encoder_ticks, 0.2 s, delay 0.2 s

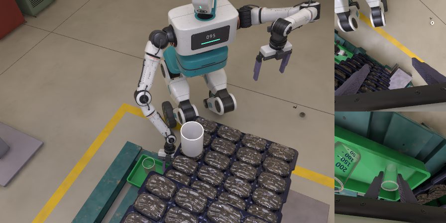R joints 30 33 -91 56 4 -37 113, 431 -364 46, 43 -25 -87, 49 87 0, 40. L joints 114 46 -88 108 -67 103 -115, 397 196 667, 0 0 -100, 0 100 0, 128. Torso joints 76. Camera 1215 -509 1641, -62 14 -78, 31 95 -7
2385,2429,1010,2681,2099,1632,3333,40,3346,2576,1052,3282,1280,3222,740,128,76

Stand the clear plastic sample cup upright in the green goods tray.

2380,2401,1003,2628,2089,1658,3348,31,3347,2575,1052,3281,1281,3223,740,128,75
